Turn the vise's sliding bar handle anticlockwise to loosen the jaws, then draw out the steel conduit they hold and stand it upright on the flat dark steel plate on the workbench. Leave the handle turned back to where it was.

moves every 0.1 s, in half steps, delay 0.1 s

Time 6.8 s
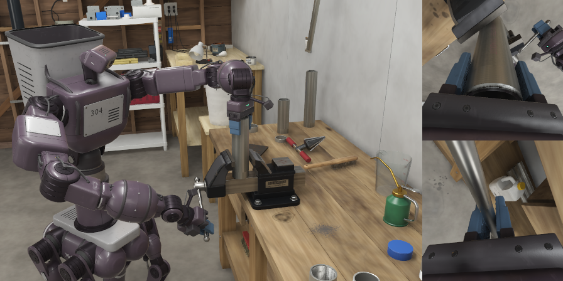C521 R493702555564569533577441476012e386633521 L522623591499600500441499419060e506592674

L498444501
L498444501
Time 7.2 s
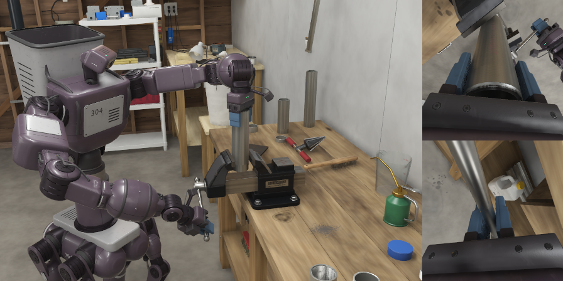C521 R493702555564569533577441476012e386632521 L522614591500600500441500419060e505586673

L498448501e493474494
L498454501e492476493
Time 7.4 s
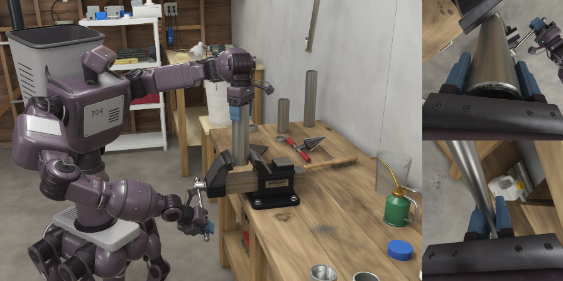C521 R493702555564569533577441476012e386632521 L523609591500600500441500419060e504584673

L497456499e491476491
L497454499e489468494
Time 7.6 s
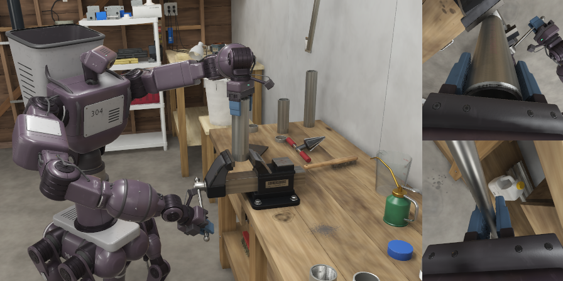C521 R493702555564569533577441476012e386632521 L523604591500600500441500419060e503581672

L498452501e487460495
L498446505e488462499
